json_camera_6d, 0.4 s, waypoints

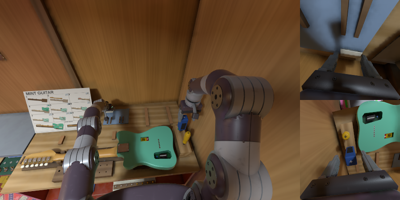R 198 100 694, 0 71 71, -99 7 -7, 66. L -330 77 1043, -3 22 98, -100 5 -4, 68. Base. Camera 809, 0 -72 -70
{"right": {"position": [0.198, 0.100, 0.694], "rotation": [0.101, 0.703, -0.704, -0.995, 0.071, -0.072], "gripper": 0.066}, "left": {"position": [-0.330, 0.077, 1.043], "rotation": [0.055, 0.975, -0.215, -0.998, 0.048, -0.040], "gripper": 0.068}, "base": [0.000, 0.000, 0.000]}

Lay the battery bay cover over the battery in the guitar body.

{"right": {"position": [0.198, 0.100, 0.694], "rotation": [0.101, 0.703, -0.704, -0.995, 0.071, -0.072], "gripper": 0.066}, "left": {"position": [-0.330, 0.077, 1.043], "rotation": [0.057, 0.975, -0.217, -0.998, 0.049, -0.041], "gripper": 0.049}, "base": [0.000, 0.000, 0.000]}
